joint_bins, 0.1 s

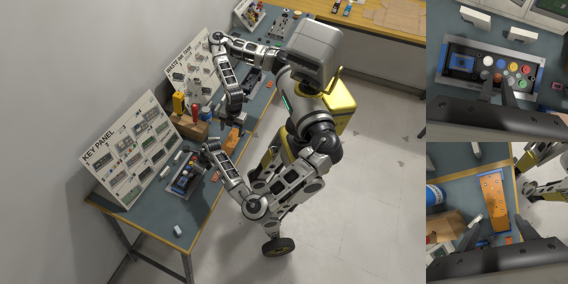R joints 94 38 -106 135 -97 79 43, 278 -107 959, 0 0 -100, -82 57 0, 74. L joints 61 26 -80 101 51 -76 38, 457 25 884, 29 -19 -94, -58 -82 -1, 18. Torso joints 461. Base. Camera 519 721 1960, -12 -61 -78, -99 16 2

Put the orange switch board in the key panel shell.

122 122 125 120 121 125 128 172 131 131 131 133 131 123 129 70 128 128 128 128
